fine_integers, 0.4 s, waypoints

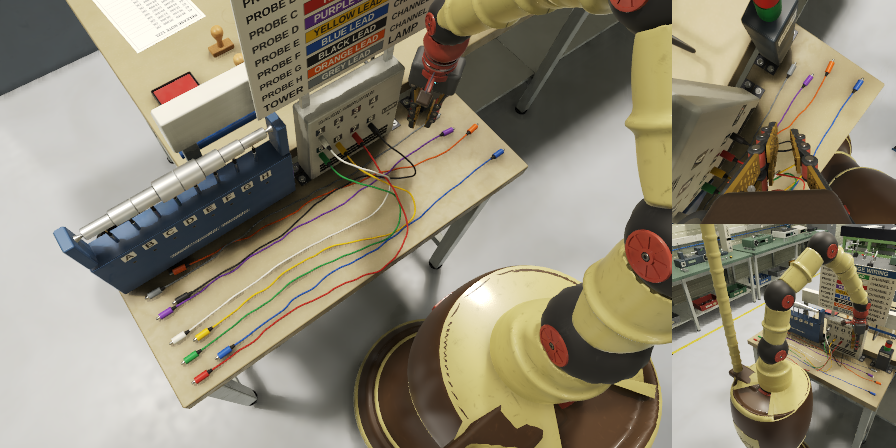R 527 -176 161, 3 -4 -100, -83 -56 0, 19. Camera 146 345 986, 32 -25 -92, -58 -81 2
52650,-17619,16051,27549,-14677,650,1942

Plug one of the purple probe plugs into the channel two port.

52831,-26252,10581,23262,-20540,710,1943
